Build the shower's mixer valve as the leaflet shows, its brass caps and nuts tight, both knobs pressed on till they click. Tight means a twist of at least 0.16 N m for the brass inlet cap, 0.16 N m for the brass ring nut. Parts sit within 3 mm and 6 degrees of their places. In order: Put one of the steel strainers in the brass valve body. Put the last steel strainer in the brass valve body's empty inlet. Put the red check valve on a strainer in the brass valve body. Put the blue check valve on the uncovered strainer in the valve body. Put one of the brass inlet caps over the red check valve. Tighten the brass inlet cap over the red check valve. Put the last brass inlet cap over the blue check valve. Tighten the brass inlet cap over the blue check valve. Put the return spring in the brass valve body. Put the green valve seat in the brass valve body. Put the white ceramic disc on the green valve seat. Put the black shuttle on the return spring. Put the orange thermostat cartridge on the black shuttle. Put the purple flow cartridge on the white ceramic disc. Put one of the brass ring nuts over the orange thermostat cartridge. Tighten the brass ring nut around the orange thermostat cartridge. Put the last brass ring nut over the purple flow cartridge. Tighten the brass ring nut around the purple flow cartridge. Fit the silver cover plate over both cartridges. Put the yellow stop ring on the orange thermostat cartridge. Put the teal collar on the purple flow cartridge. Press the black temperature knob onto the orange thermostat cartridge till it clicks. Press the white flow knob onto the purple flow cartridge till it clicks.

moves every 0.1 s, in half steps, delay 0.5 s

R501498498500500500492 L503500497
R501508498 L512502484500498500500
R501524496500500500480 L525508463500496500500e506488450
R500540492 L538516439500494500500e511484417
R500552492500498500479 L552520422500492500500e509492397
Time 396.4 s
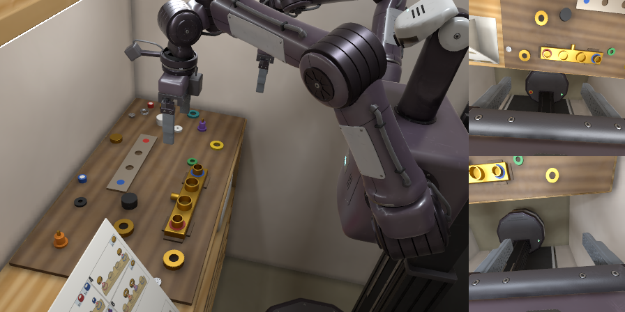C538 R535628506500600500516500599110e611555518 L484617422500600500516500599110e546553373

R498562492 L558524409502490499500e512502386
R498570492501500502484 L563526402500490500500e521510383
R498574492 L566528399500490500500e529516387
R498572494500498500487 L568528400499490498500e536522391
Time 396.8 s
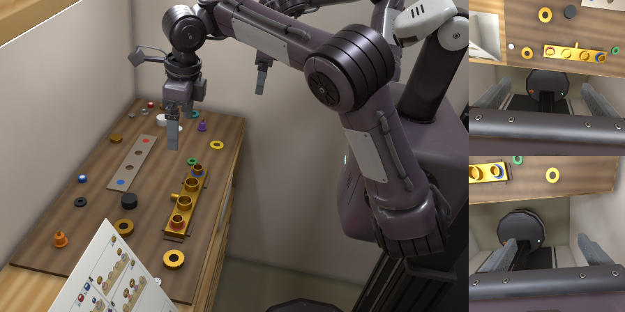C538 R535632506500600500516500599091e610556519 L487618417500600499514501599110e546551367

R498568494 L567528403499490498500e540528403
R498564492501498502492 L560526409498490499500
R498554494 L552522422498492499500
R499544496 L542516437500492500500
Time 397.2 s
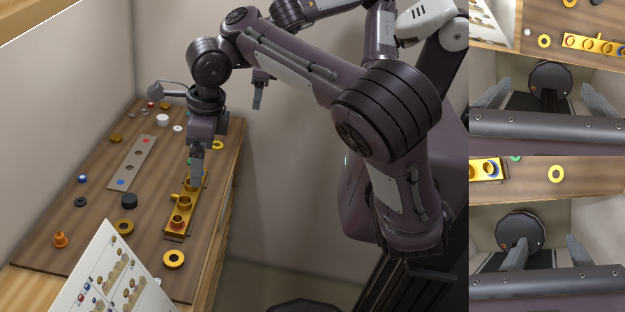C538 R534649504500600500515500599060e605562526 L502625394499600500505500600110e552552335

R499528498500500500500 L528510460
L512504484
L503500497498500499500
hold
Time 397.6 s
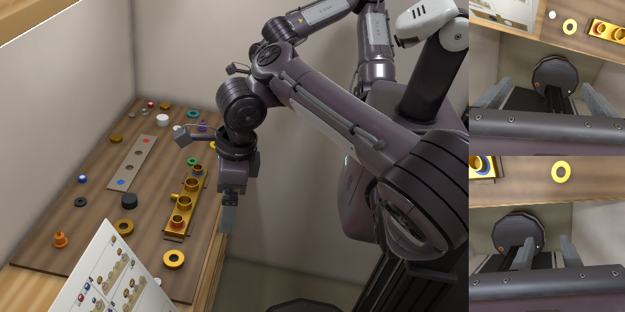C538 R533663503500600500514500599040e599566529 L515631375499600500498500600110e561559314

L502498499
hold
R503498497
R505498496
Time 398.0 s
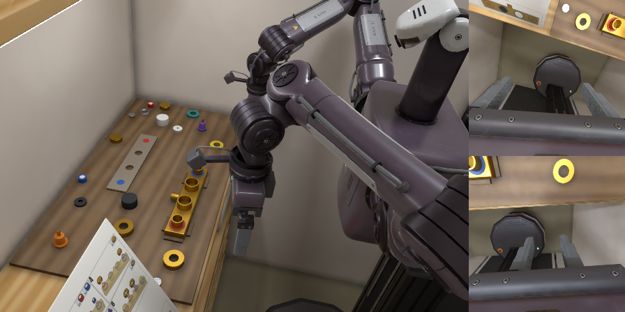C538 R533667503500600500514500599040e597567529 L518632369499600500496500600110e564563309

hold
hold
R502498499
R502494499 L502496499
